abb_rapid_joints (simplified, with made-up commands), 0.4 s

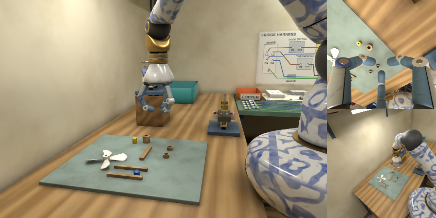R joints -22 37 -47 105 33 53 116, 500 -103 106, 0 0 -100, -91 -42 0, 30, tips 0 -23 133, 20 11 132, -20 11 133. Torso joints 492. Base. Camera 211 558 290, 37 -90 -24, -92 -38 -1
MoveAbsJ [-22.4,36.5,-46.9,105.1,32.8,52.9,115.6], v10, fine, tool0;
g_MoveTo 29.7;
Set_thumb [0.0,-23.0,132.7];
Set_index [19.7,10.9,132.4];
Set_middle [-19.9,11.4,132.8];
Set_torso [492.1];
Set_base [0.0,0.0,0.0];

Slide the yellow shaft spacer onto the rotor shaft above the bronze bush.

MoveAbsJ [-21.6,47.4,-41.4,93.8,37.8,53.0,121.0], v300, fine, tool0;
g_MoveTo 29.8;
Set_index [19.6,10.9,132.4];
Set_middle [-20.1,11.4,132.7];
Set_base [0.0,0.1,0.0];
